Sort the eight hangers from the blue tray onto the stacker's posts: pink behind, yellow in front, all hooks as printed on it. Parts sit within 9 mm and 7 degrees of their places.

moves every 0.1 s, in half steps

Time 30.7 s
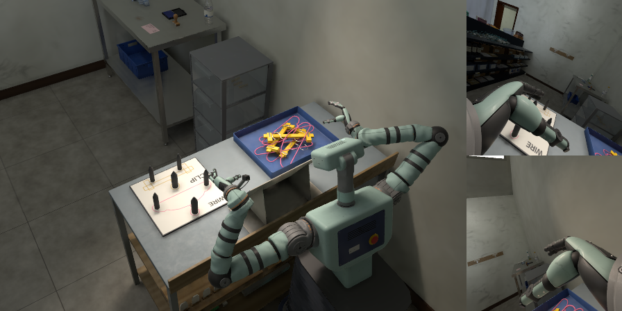C544 R610791621411520541530459586081t513490603i518589604m503590605e715788579 L499798534525536590597500474081t513510603i518411604m503411605e496846454

R502498498 L502496498
R504492496 L504492496e503494492
R505478494e499476490 L505480494e512476477
R507462493502500502500e498450480 L505464492502500502500e518456466
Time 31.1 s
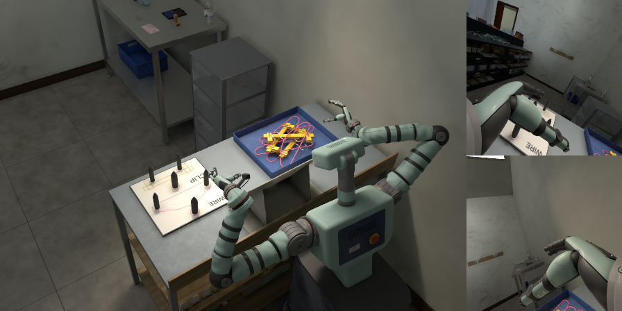C544 R610788621411519541530459586081t513490603i518589604m503590605e715786578 L500795533525536590597500474081t513510603i518411604m503411605e497844451

R507450491e496424463 L507452493e520444462
R514430479504500502500e501422454 L505446492e518434466
R519410470508500503500e512436457 L502444496e515432471
R519414470508500503500e514446465 L502450500e513438475
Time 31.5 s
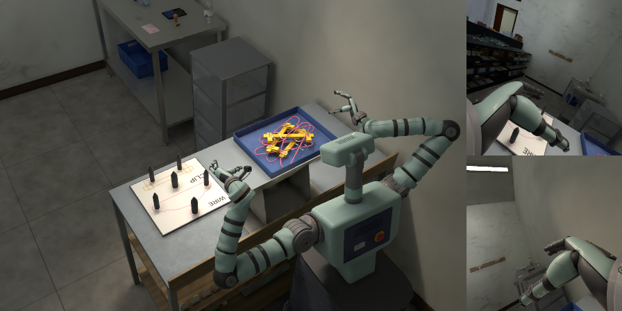C544 R613771616410516542531455584081t513490603i518589604m503590605e716771569 L500783532524535590596501474081t513510603i518411604m503411605e500829444

R517432476506500503500e511450475 L502460502e512450479
R517432476506500505500e513450475 L502460500e510450481
R517426474506500505500e513450473 L502456500e510448481
R517430472506500503500e513452475 L502458498e510448483
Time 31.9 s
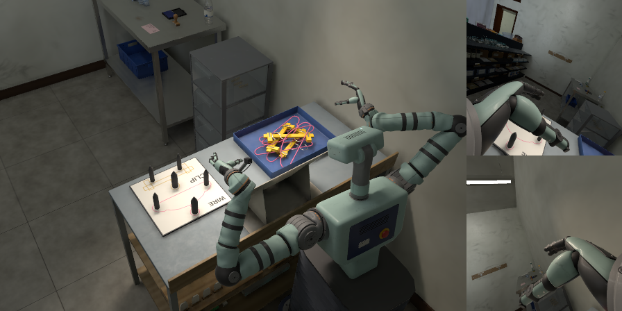C544 R616755610410512542532453582081t513490603i518589604m503590605e719760563 L500774533524535590596500474081t513510603i518411604m503411605e503817439

R517434474506500503500e510452477 L502460498e510450483
R517434476506500503500e510452477 L500460500e508448485
R515436475506500503500e510452479 L500460502e507448487
R515438475504500504500e510452479 L502460502e507446487
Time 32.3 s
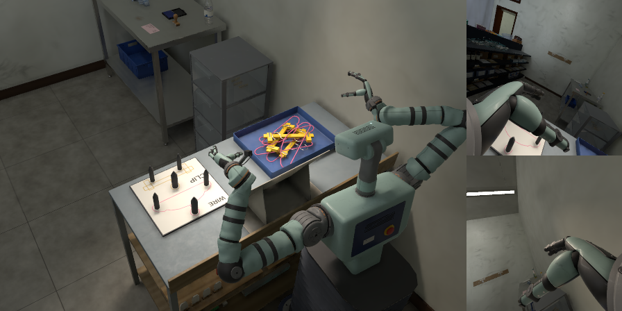C544 R619741605410508543533450580081t513490603i518589604m503590605e722750557 L500766533524535590596501474081t513510603i518411604m503411605e504806436

R514440477504500504500e510454479 L502462502e507448487
R514450483504500502500e508456483 L500468500e507454487
R509470489e505464488 L500480500e507468489
R505488494e500484496 L500494502498500498500
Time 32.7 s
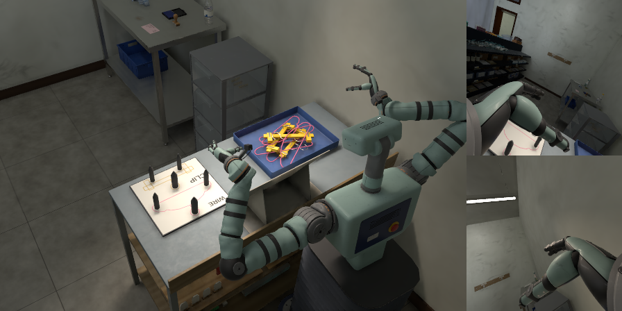C544 R621733601410506543534449579081t513490603i518589604m503590605e724740554 L500761533524536590596500474081t513510603i518411604m503411605e506796433

hold
hold
R502494500
hold
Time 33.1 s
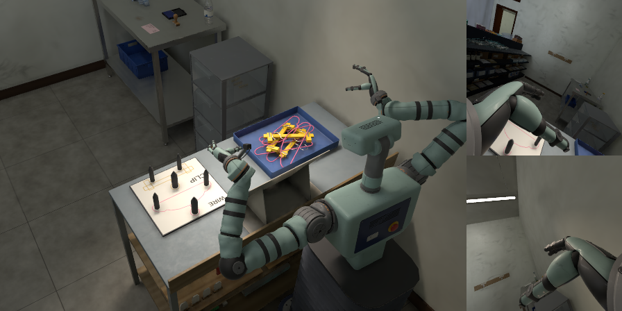C544 R620733602410506543534449579081t513490603i518589604m503590605e724740554 L499761534525536590596499474081t513510603i518411604m503411605e506795433

hold
B499504500
B497510501
B495516501
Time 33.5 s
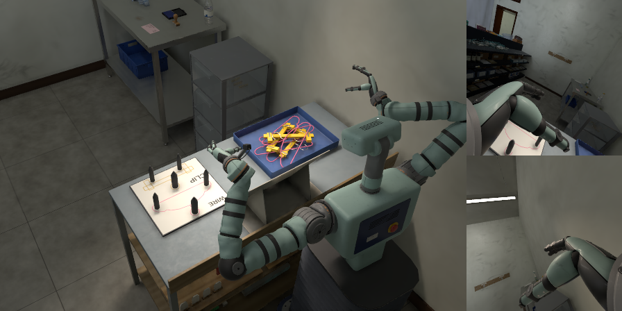C544 R619733601410506543534449579081t513490603i518589604m503590605e722740552 L498761532524536590597500474081t513510603i518411604m503411605e505795431

B494522501
B492528502
B490534503
B489539503
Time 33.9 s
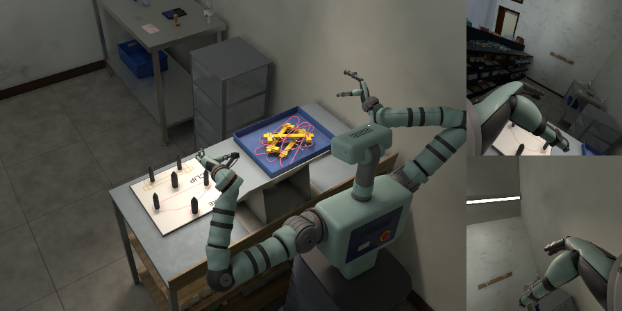C544 R608733590409506542534449579081t513490603i518589604m503590605e713740544 L487761521524536590597499475081t513510603i518411604m503411605e496795422

B488544503
B486549503
B485553504
B484557504
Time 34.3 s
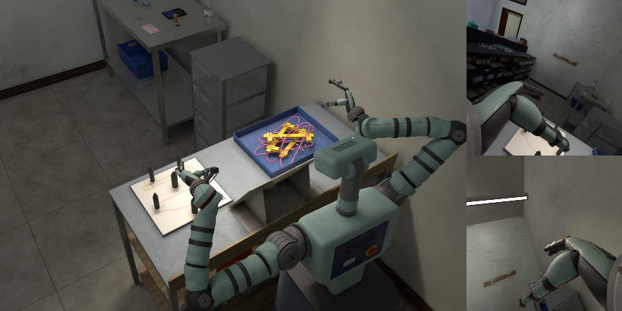C544 R590733574409506541533449580081t513490603i518589604m503590605e696740530 L470761504523536590597499476081t513510603i518411604m503411605e481795405

B483560504
B482562505
B481565505
B481567504
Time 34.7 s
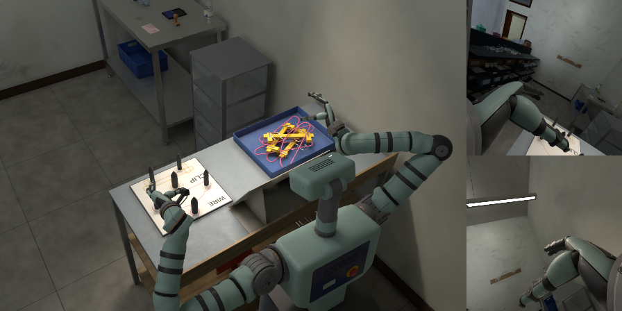C544 R568733553408506540532449580081t513490603i518589604m503590605e675740511 L449761481522536591597499477081t513510603i518411604m503411605e461795383

B481568505
B480569505
B480569505
B480569505
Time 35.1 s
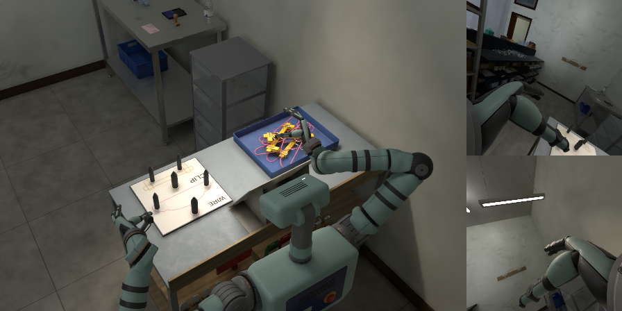C544 R543733530408506538530449581081t513490603i518589604m503590605e652740489 L426761456520536591598499478081t513510603i518411604m503411605e440795359

B481568505
B482565504
B482564504
B482562505
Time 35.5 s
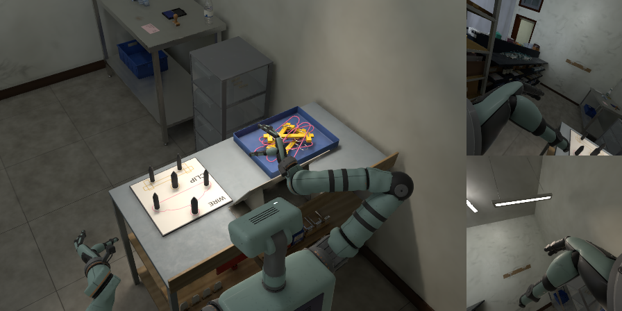C544 R521733507407506537529449581081t513490603i518589604m503590605e630740468 L405761432519536591598499480081t513510603i518411604m503411605e420795335

B483558504
B484554504
B486551504
B487546503
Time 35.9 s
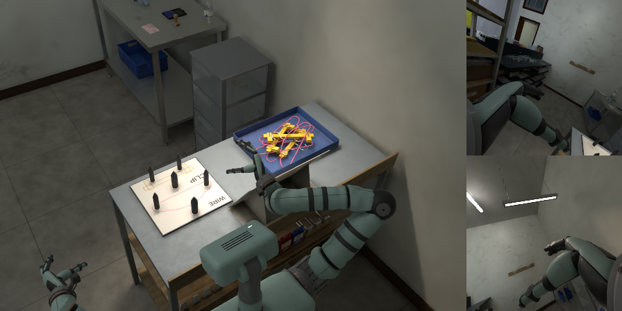C544 R503732488407506536528449581081t513490603i518589604m503590605e612741451 L388761411518536592598499481081t513510603i518411604m503411605e404795314

B488541503
B490536503
B492531502
B493525501
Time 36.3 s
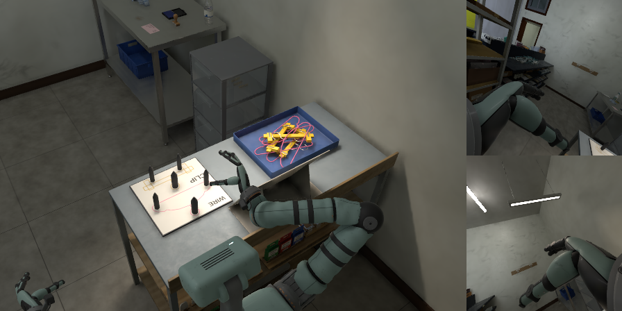C544 R492733477407506535528449581081t513490603i518589604m503590605e600741439 L377761399517536592598499482081t513510603i518411604m503411605e393795301

B494519501
B496513501
B498507501
B500503499
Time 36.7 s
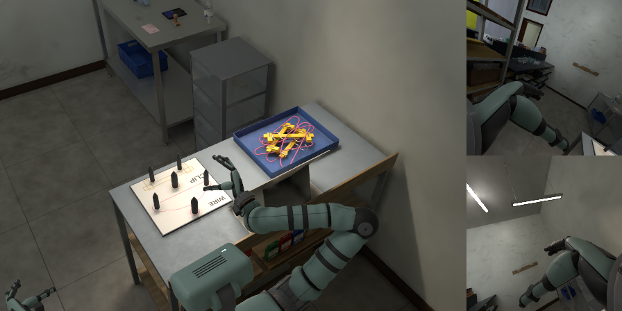C544 R488732473407506535527449581081t513490603i518589604m503590605e596741434 L373761394517536592598499482081t513510603i518411604m503411605e389795296

B500504494
B501509487
B501515480
B501520474
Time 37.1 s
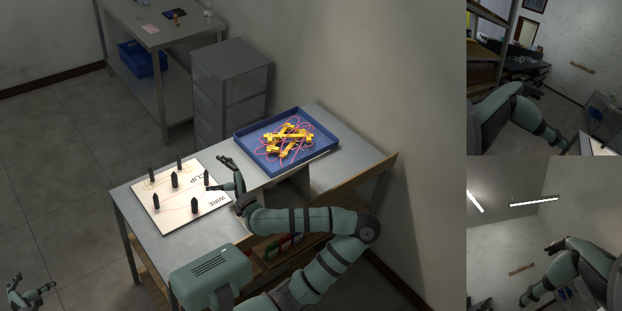C544 R490733472408505539531449580081t513490603i518589604m503590605e595740428 L372761400521536591597500477081t513510603i518411604m503411605e383795298

B501525468
B502530462
B503535456
B503539450
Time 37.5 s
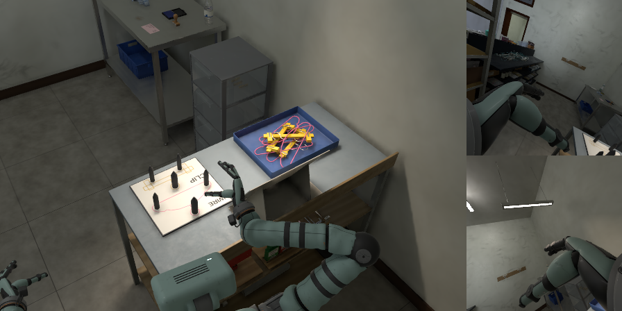C544 R491733466414505550541449576081t513490603i518589604m503590605e590740412 L364761409532536587594500465081t513510603i518411604m503411605e364795307

B503542445
B504546440
B505550435
B505554431
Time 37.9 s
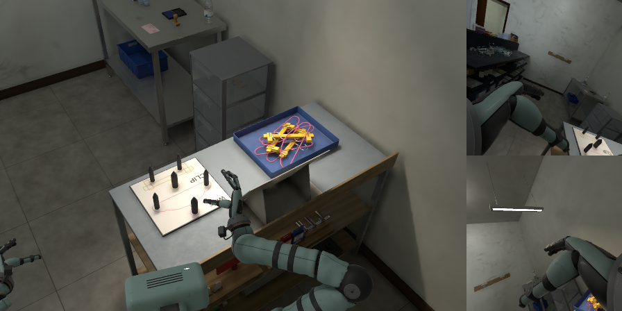C544 R492733458425505566555449566081t513490603i518589604m503590605e579740387 L357761426549536580586500448081t513510603i518411604m503411605e338795325

B506557428
B506558425
B506560422
B506562420
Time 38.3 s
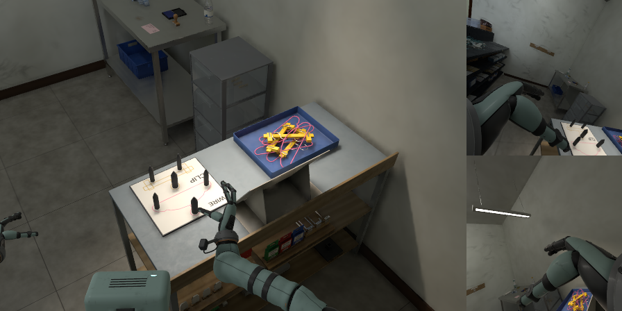C544 R489733448443506582569449552081t513490603i518589604m503590605e559740359 L351761448566536566571499430081t513510603i518411604m503411605e310795354

B507563419
B507564417
B507564417
B507564418
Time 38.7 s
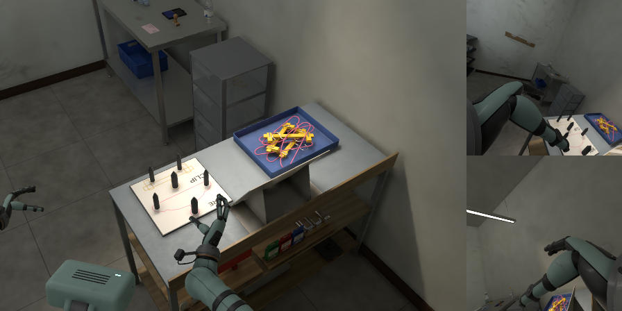C544 R485732438465506594579449533081t513490603i518589604m503590605e530740334 L351761473581536547551499414081t513510603i518411604m503411605e288795392

B507564419
B507563419
B507561420
B506560423
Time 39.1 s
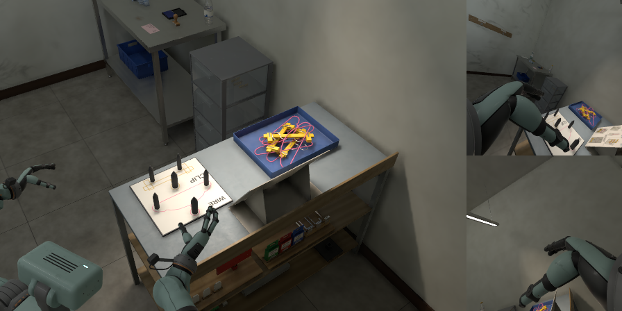C544 R478732430489506599585449512081t513490603i518589604m503590605e496740318 L357761498590536526528499404081t513510603i518411604m503411605e276795435

B506557426
B506555429
B505552433
B504549437
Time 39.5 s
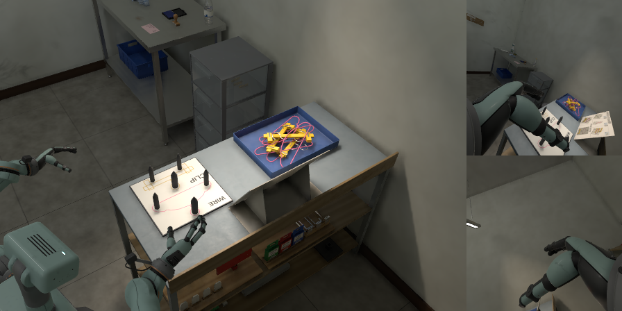C544 R471733425511506599586449494081t513490603i518589604m503590605e464741311 L367761517593536506507499400081t513510603i518411604m503411605e275795473

B504546442
B503542447
B503537452
B503533457
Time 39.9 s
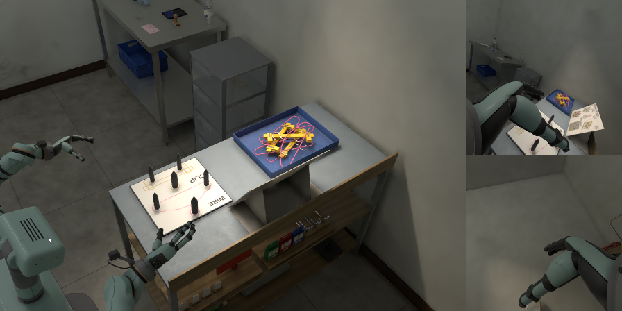C544 R465732421527506596584449480081t513490603i518589604m503590605e439741311 L377761529593536491491499400081t513510603i518411604m503411605e279795502

B502528464
B501523470
B501518476
B501514483
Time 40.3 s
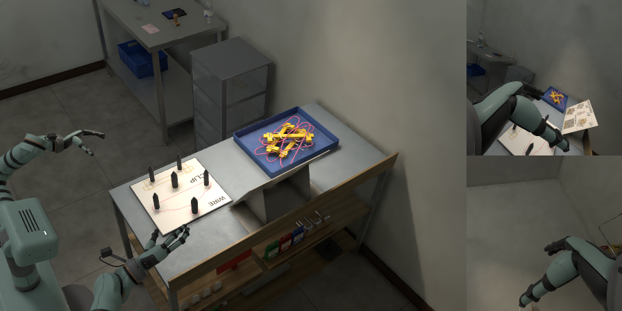C544 R462733420535506594582449473081t513490603i518589604m503590605e425741312 L384761535592536483482499402081t513510603i518411604m503411605e284795518

B500509489
hold
B500504500
B500510501
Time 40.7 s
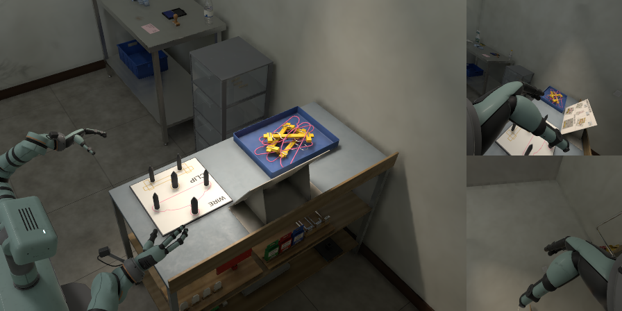C544 R462733420536505593581449472081t513490603i518589604m503590605e421741314 L385761536591536482481500402081t513510603i518411604m503411605e285795522

B500518500
B500525500
B500533500
B500540500
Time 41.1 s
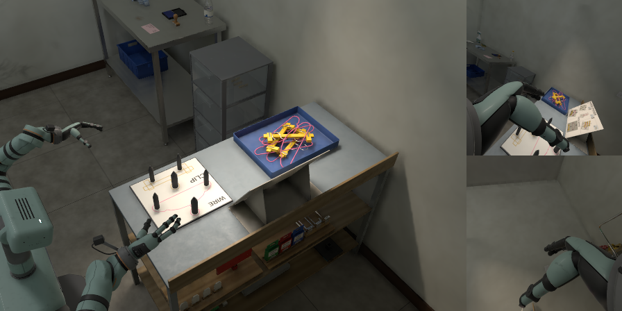C544 R456733429536506593581449472081t513490603i518589604m503590605e415740323 L379761544591536482481500402081t513510603i518411604m503411605e279796531

B500546500
B500551500
B500556500
B500560500
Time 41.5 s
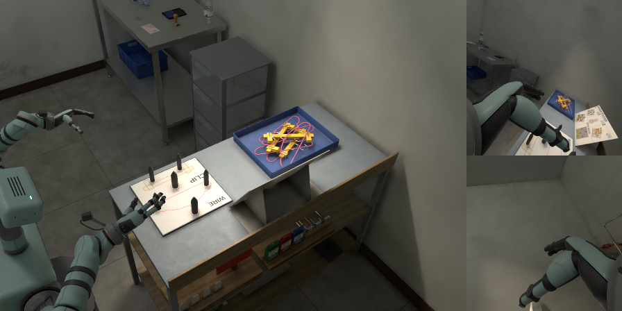C544 R443733450536506593581449472081t513490603i518589604m503590605e403740342 L366761566591536482481500402081t513510603i518411604m503411605e267795550

B500564500
B500567500
B500570500
B500570500
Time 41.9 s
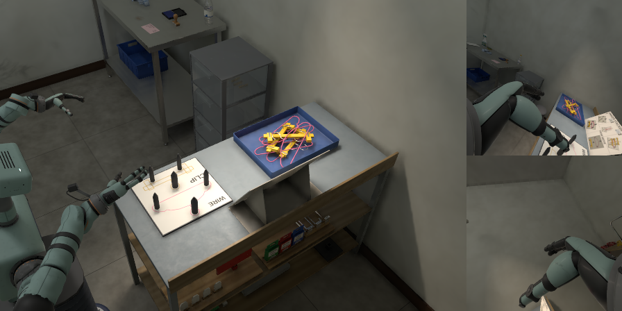C544 R426733476536506593581449472081t513490603i518589604m503590605e388740367 L349761592591536482481499402081t513510603i518411604m503411605e252795575

B500570500
B500569500
B500568500
B500566500
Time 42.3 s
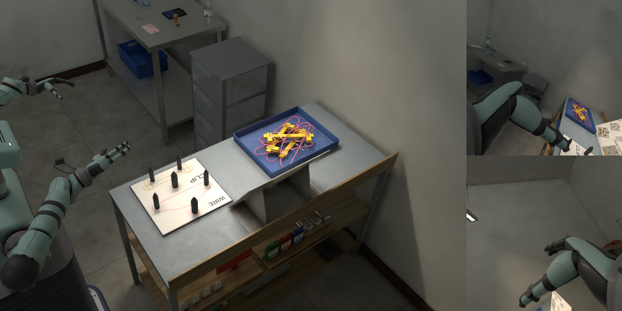C544 R410733503536506593581449472081t513490603i518589604m503590605e371740393 L333761618592536482481499402081t513510603i518411604m503411605e235795601

B500562500
B500559500
B500555500
B500549500
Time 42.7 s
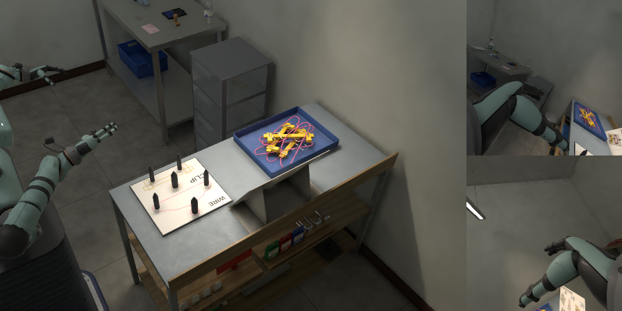C544 R396733525536506593581449472081t513490603i518589604m503590605e357741415 L319761640592536482481499402081t513510603i518411604m503411605e221795624

B500543500
B500536500
B500530500
B500523500
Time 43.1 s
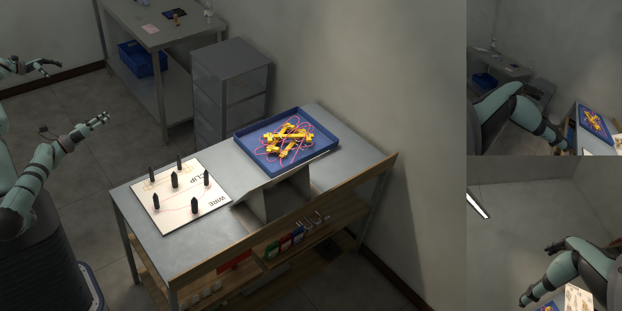C544 R388733537536506593581449472081t513490603i518589604m503590605e349741429 L311761653592536482481499402081t513510603i518411604m503411605e212795638

B500515500
B500507500
B500503498
B500505493
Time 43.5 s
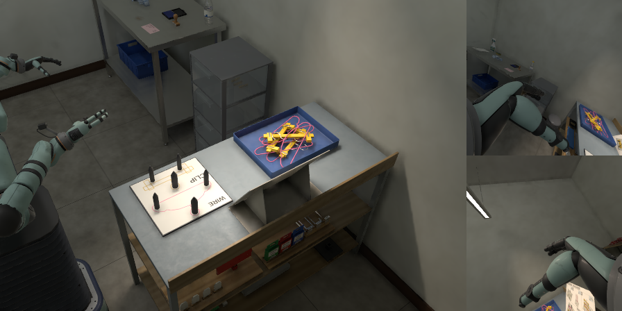C544 R387733539537506593581449471081t513490603i518589604m503590605e346741433 L310761655591536481480499402081t513510603i518411604m503411605e210795642

B500510487
B500515480
B500520473
B500525467
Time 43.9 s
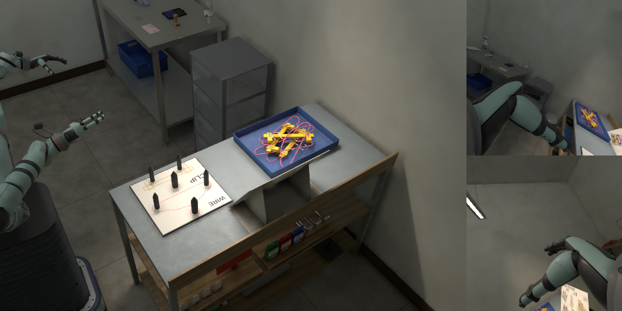C544 R383733538543506590579449466081t513490603i518589604m503590605e337740434 L315761659590536475474499404081t513510603i518411604m503411605e214795651

B500529461
B500533456
B500538450
B501542444
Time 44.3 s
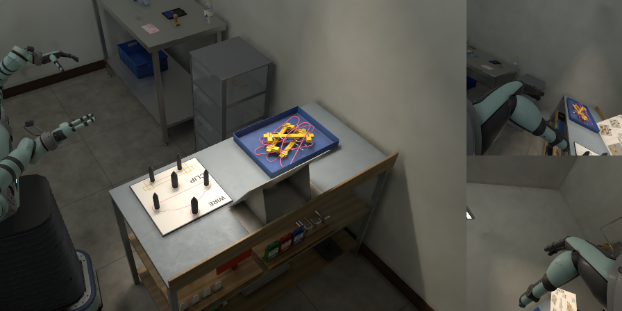C544 R377733535555505583573449455081t513490603i518589604m503590605e317740440 L327761665585536463460500408081t513510603i518411604m503411605e224795671

B501546439
B501549436
B501552432
B502555428
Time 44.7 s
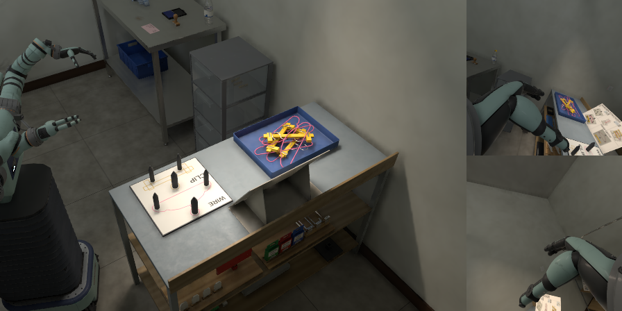C544 R366733535571506570562449441081t513490603i518589604m503590605e289740452 L344761672576536446442499418081t513510603i518411604m503411605e244795697

B502557425
B502559422
B502561420
B503562419
